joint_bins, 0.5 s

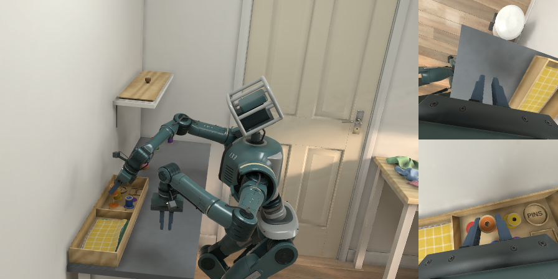R joints 105 0 -111 68 -103 67 79, 619 34 865, 57 -5 -82, -8 -100 0, 31. L joints 103 78 -85 115 -80 105 -51, 369 366 914, 0 1 -100, 100 1 0, 17. Torso joints 246. Base. Camera 314 1636 1752, -5 -93 -36, -100 2 9

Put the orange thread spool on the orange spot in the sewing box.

123 127 125 127 124 124 132 0 128 128 128 128 128 128 128 39 128 128 128 128
